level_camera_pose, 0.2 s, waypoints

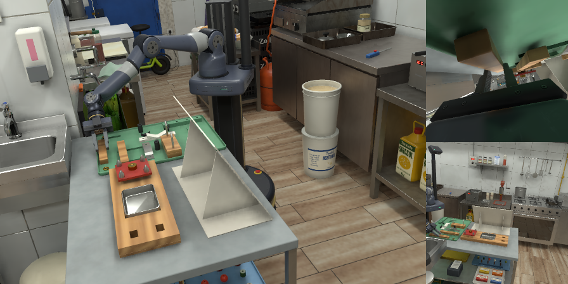R -491 665 1407, 23 58 -78, 96 0 28, 29. Base. Camera 1556, -4 43 90, 100 8 0
R377666602523558422596500528029 B500500500

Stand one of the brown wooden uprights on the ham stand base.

R377667602523558422596500528000
